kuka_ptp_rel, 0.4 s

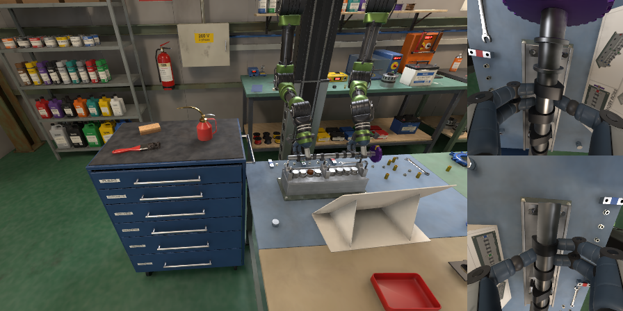R joints 1 -4 95 8 -51 167, 508 -217 187, 0 0 -100, -99 -16 0, 19, tips 0 -18 127, 12 22 130, -12 16 128. L joints -26 2 87 -20 -54 -148, 510 49 185, 0 0 -100, 100 -1 0, 19, tips 0 17 127, 12 -19 130, -12 -19 131. Torso joints 841. Base. Camera 1364 -581 802, -83 4 -56, 6 100 -2

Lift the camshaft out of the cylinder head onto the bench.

R: PTP_REL {A1 2.68, A2 -8.31, A3 7.60, A4 2.24, A5 0.28, A6 -3.55}
R: GRIP(4.4)
L: PTP_REL {A1 -5.70, A2 -6.85, A3 7.07, A4 -3.57, A5 -1.99, A6 6.67}
L: GRIP(3.4)
